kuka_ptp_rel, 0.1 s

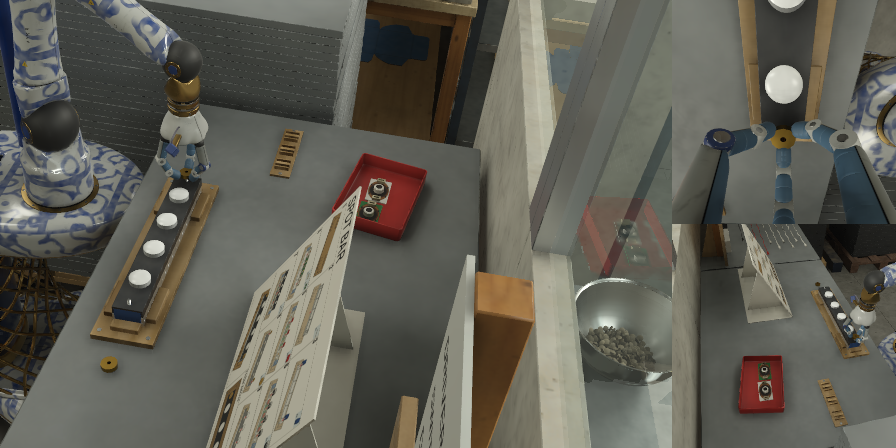R joints 42 -10 30 128 6 60 -163, 345 -44 75, 1 0 -100, -85 53 -1, 21, tips 0 -19 145, 16 9 145, -16 9 145. Torso joints 408. Base. Camera 653 -1353 1110, 0 76 -65, 99 8 10

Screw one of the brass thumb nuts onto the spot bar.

PTP_REL {A1 -0.02, A2 0.06, A3 0.02, A4 0.10, A5 -0.03, A6 -0.15, A7 0.04}
GRIP(7.0)
